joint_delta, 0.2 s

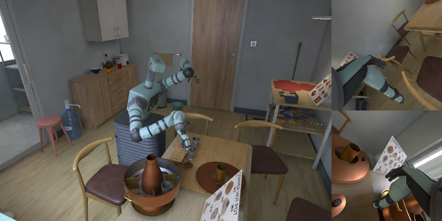R joints 48 68 -9 105 74 -131 109, 573 -468 937, 8 -22 -97, 67 -72 21, 68, tips 12 -1 105, 18 79 105, 3 80 105. L joints 134 19 85 125 31 143 5, 350 446 1068, 0 1 -100, -100 9 0, 81, tips 13 10 103, 18 -89 104, 3 -90 105. Torso joints 146. Base. Camera 876 -1447 1658, -36 83 -42, 92 39 -1

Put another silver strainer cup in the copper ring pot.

R525461446549520446526499t500500500i500500500m500500500 B500500500
